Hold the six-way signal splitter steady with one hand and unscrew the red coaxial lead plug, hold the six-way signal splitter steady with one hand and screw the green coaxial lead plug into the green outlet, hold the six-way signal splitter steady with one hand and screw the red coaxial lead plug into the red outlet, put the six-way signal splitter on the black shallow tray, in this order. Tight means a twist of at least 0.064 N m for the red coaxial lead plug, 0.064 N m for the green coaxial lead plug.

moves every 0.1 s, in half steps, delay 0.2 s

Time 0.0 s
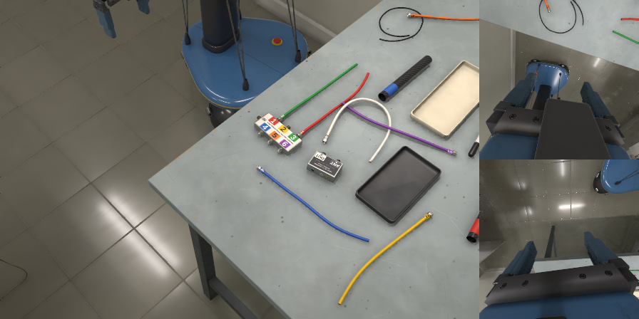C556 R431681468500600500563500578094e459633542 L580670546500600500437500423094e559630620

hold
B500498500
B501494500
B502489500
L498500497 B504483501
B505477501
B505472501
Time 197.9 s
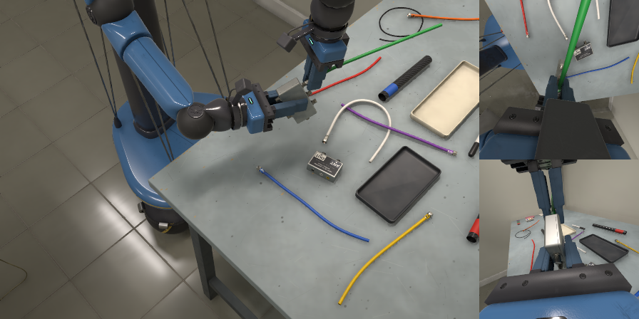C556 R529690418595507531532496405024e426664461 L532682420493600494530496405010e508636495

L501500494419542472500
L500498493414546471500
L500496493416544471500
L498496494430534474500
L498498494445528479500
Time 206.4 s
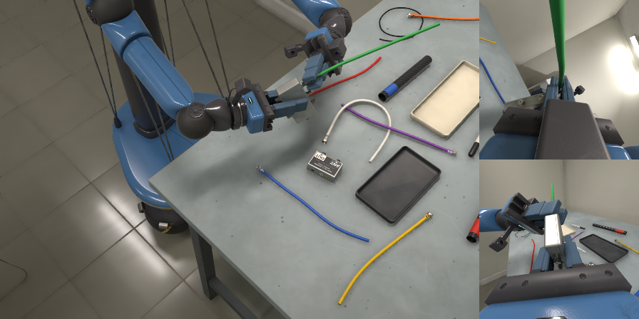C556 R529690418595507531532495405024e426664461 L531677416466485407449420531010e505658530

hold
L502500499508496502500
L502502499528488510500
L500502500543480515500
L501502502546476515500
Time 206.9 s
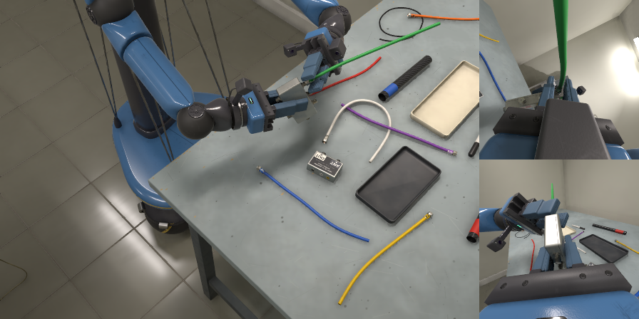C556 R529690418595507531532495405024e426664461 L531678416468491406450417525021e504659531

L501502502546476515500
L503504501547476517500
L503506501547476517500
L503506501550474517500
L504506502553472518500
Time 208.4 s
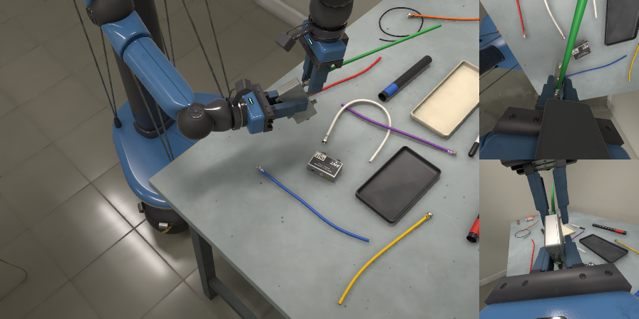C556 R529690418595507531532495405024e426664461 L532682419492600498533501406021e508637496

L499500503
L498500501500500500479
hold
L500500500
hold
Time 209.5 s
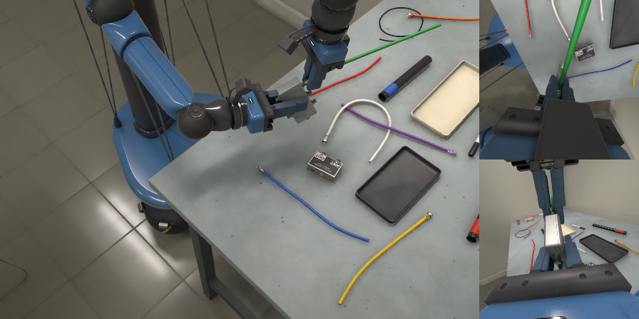C556 R529690418595507531532495405024e426664461 L532682420491600501534504406010e509634493

L502500496429538475500
L501498494419544472500
L499498491413546469500
L499496491419542472500
L498496494434532476500
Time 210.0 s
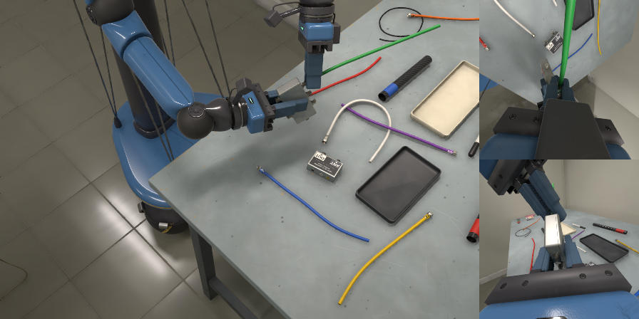C556 R529691419594508532532495405024e426664461 L532681418502585447502447416010e500655519

L499498496445528479500
L498498497449526481500
L498498497453524483500
L496498498456524484500
L497498499455524482500
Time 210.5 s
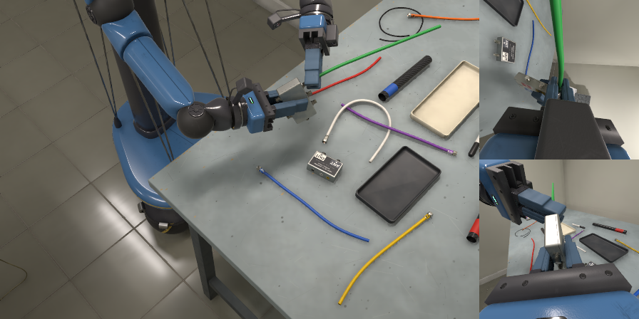C556 R529691418595508531532495405024e426664461 L532679416491536407466411469010e495662539

L497498499453522483500
L496494501453524483500
L496492501457522483500
L496494501475512490500
hold
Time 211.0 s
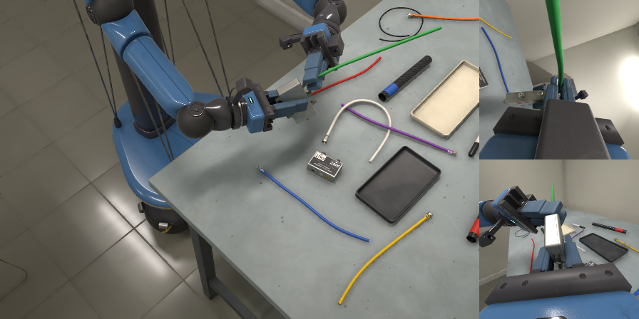C556 R529690418595508531531496405024e426664461 L531678416471495404451415519010e501660534

hold
hold
hold
L500500500
hold
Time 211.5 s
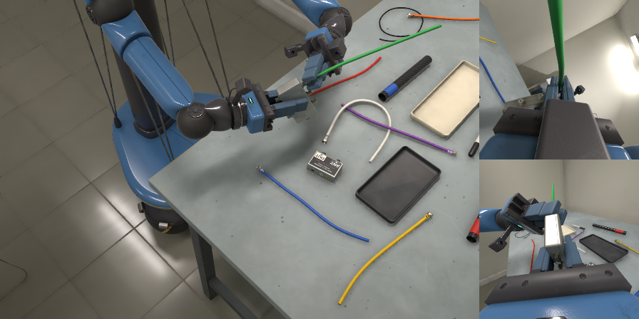C556 R529690418595507531531495405024e426664461 L531677416466486407449420531010e505659530

hold
hold
hold
L498498501500500500511
L500500500
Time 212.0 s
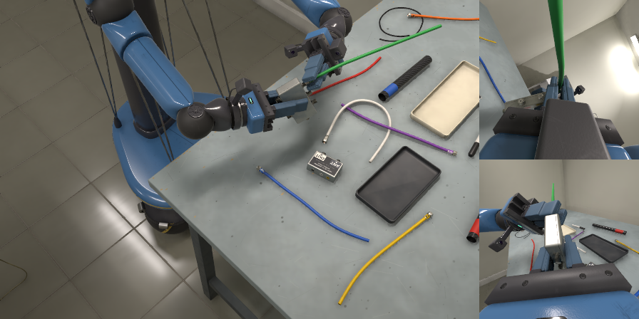C556 R529690418595507531531495405024e426664461 L531677416466486407449420531010e505659530

L500500500
hold
hold
hold
hold
hold
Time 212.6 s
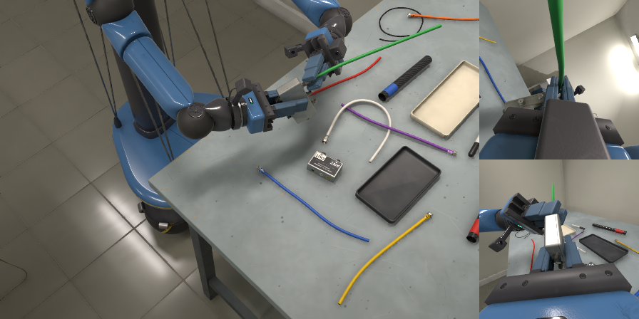C556 R529690418595507531531495405024e426664461 L531677416466486407449420531010e505659530

L500500500507498503500
L499502498525488510500
L499504498542480513500
L501502502546476515500
L501502502546476515500
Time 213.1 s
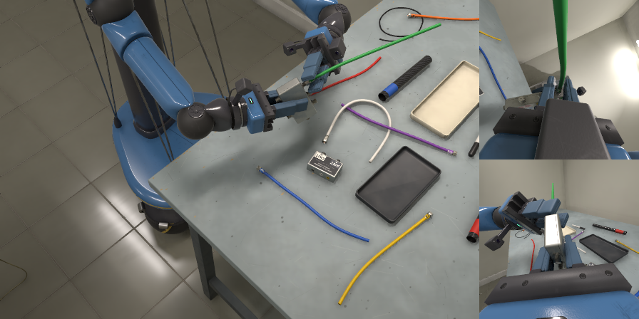C556 R529690418595507531532495405024e426664461 L531678416472498404451414516021e500661536

L503504501547476517500
L503506501547476517500
L504506502550474517500
L504506502553472518500
L504508502555472519500
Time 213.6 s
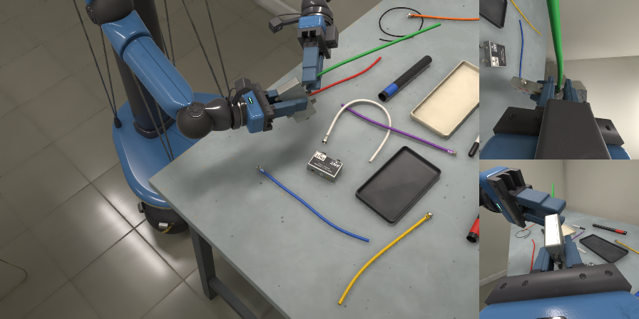C556 R529690418595507531532495405024e426664461 L531679416489534406464411472021e495663539

L503510505569466524500
L503510508584458529500
L502508511586456529500
L500504512584458529500
L498502511574464525500
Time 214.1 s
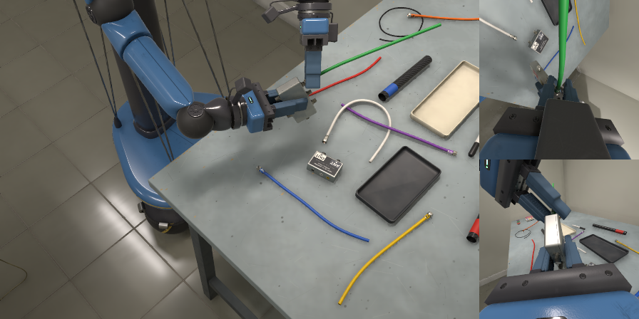C556 R529690419595507531532495405024e426664461 L532681417502582442499442418021e500656521

L495498511561470520500
L497496509539482512500
L499496506516494506500
hold
L499500503500500500500
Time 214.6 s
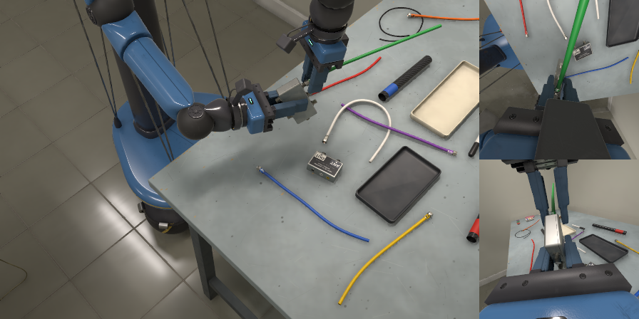C556 R529690418595507531532495405024e426664461 L532682419492600500533502406021e508634494

L499500503500500500479
hold
hold
hold
hold
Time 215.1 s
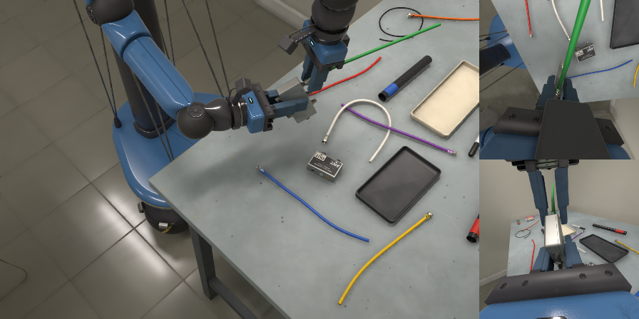C556 R529690418595507531532495405024e426664461 L532682420491600501534504406021e509634493

hold
hold
L500500500487506494500
L500500500465516487500
L501502497445528481500
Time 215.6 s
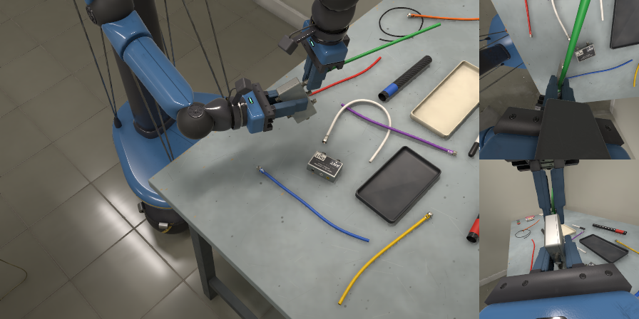C556 R529690418595507531532495405024e426664461 L532682420491600501534504406010e509634493

L502502496429538475500
L501498494419542472500
L500496493413546469500
L497496492418544470500
L498496494434534476500
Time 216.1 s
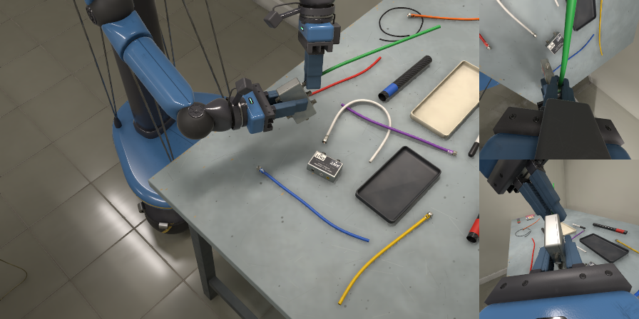C556 R529691419594508532532495405024e426664461 L532682418502586448504448415010e501655519

L498498494444528480500
L498498497449526481500
L496498498453524483500
L496498498453524483500
L497498499453524483500
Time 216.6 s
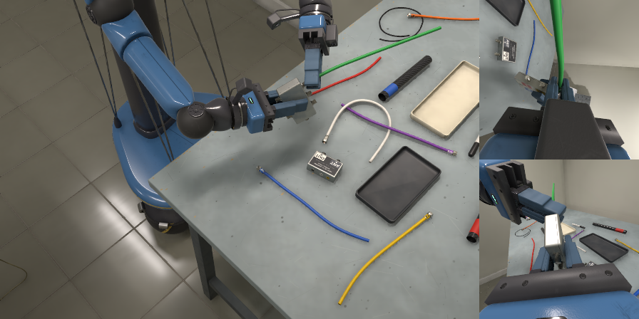C556 R529691418595508531532495405024e426664461 L532680416491537408467411467010e495662539

L497496499456522484500
L494496499455524482500
L494494502456522484500
L497494502472514490500
hold
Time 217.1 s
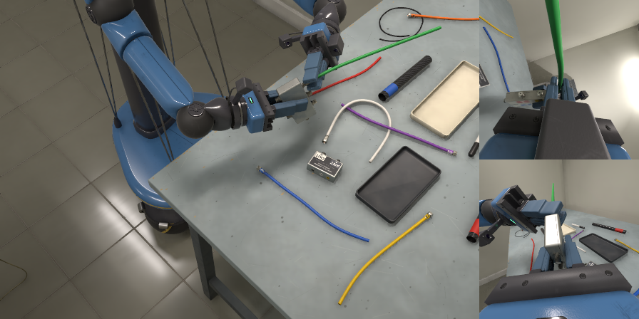C556 R529691418595508531531496405024e426664461 L531678416472496404451415518010e501660534

hold
L498500501500500500500
L498500501
L500500500500500500511
L500500500
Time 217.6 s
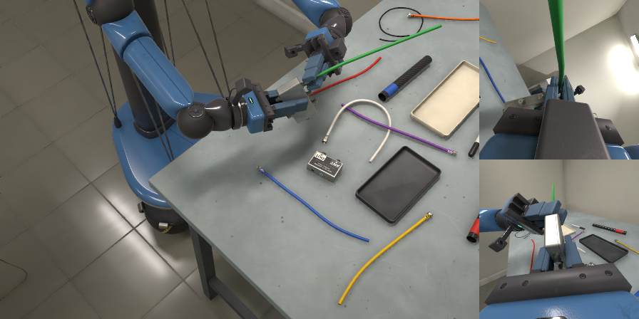C556 R529690418595507531531495405024e426664461 L531677416466486407449420531010e505658530

hold
hold
hold
hold
L500498500504498502500
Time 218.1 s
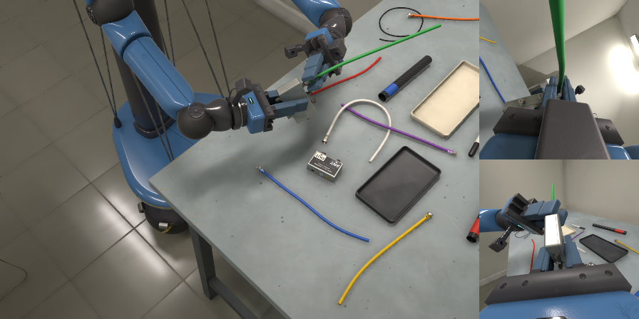C556 R529690418595507531532495405024e426664461 L531677416466486407449420531021e505658530

L499502498522490507500
L499504498540482514500
L501502502546476515500
L501502502546476515500
L503504501547476517500
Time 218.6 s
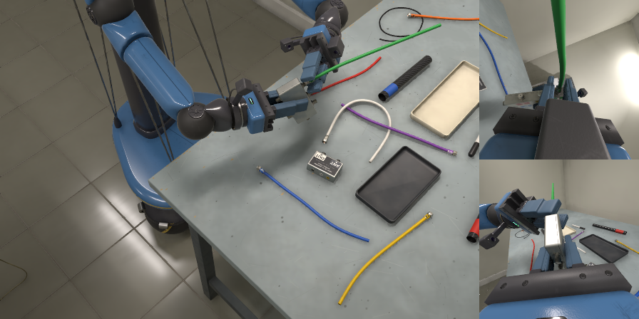C556 R529690418595507531532495405024e426664461 L531678416473500404452413513021e500661535

L503506501547476517500
L503506501550474517500
L504506502553474518500
L504506502553472518500
L503510505565466522500
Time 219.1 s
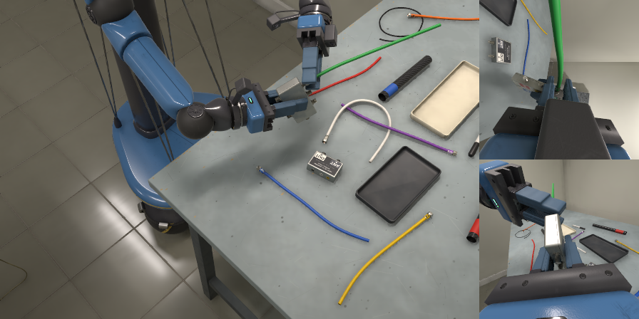C556 R529690418595507531532495405024e426664461 L531679416492541409468413463021e495662538

L503510508581460528500
L504508509586456529500
L502506511585458528500
L498502511577462526500
L495498511565470522500
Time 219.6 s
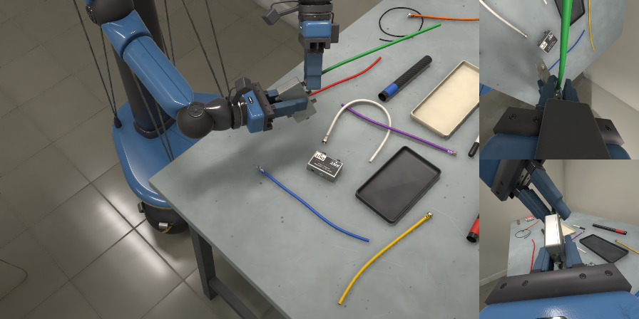C556 R529690419595507531532495405024e426664461 L532682418501592460512460409021e503648508

L495498511544480516500
L498496508519490507500
hold
L499498503500500500500
hold
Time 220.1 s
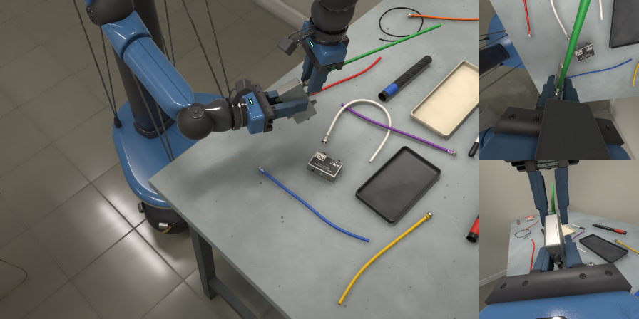C556 R529690418595507531532495405024e426664461 L532682420491600501534504406021e508634493

hold
hold
hold
L500500500
L500500500
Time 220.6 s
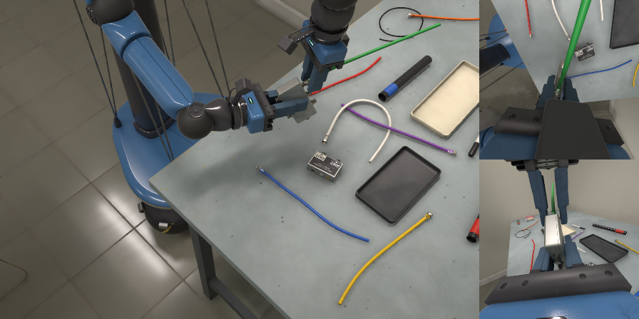C556 R529690418595507531532495405024e426664461 L532682420491600501534504406021e508634493

hold
hold
hold
L500500500500500500479
hold
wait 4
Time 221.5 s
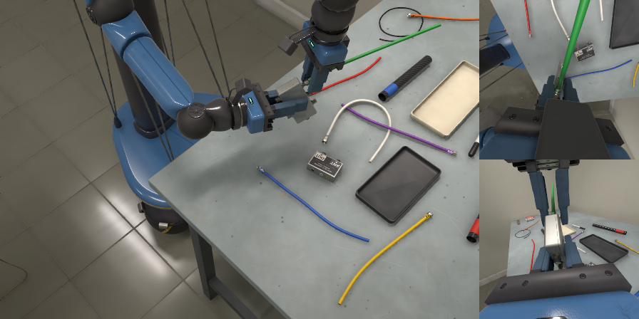C556 R529690418595507531532495405024e426664461 L532682420491600501534504406021e508634493

L500500500491506497500
L500500500469516489500
L499500498447524482500
L501500497432534477500
L501498494422542472500
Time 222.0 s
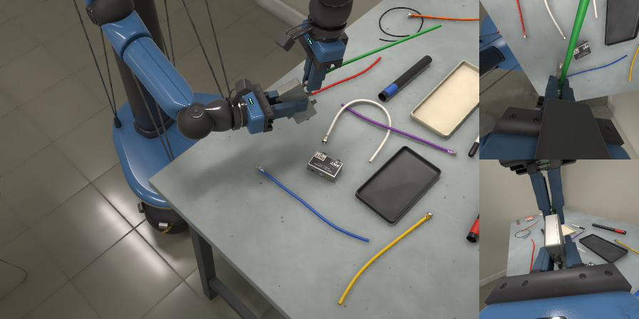C556 R529690418595507531532495405024e426664461 L532682419495599491529493405010e507639498

L499498491414546471500
L499496491415544470500
L498496494430536474500
L498498494444530480500
L497498495449526481500
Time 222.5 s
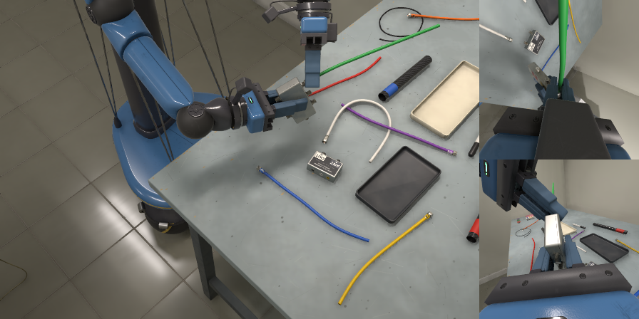C556 R529691419594508532532495405024e426664461 L532681417500566425485426435010e497660531

L498498497452524481500
L497498499454524485500
L497498499456524484500
L497498499455524482500
L494496499453524483500
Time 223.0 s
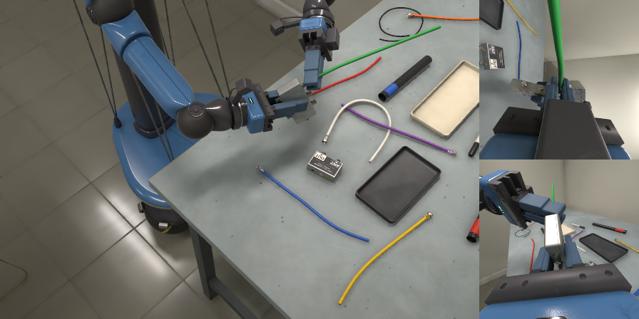C556 R529691418595508531532495405024e426664461 L532679416485522404460409485010e496662539

L496494501453524483500
L496494501468516488500
hold
hold
hold
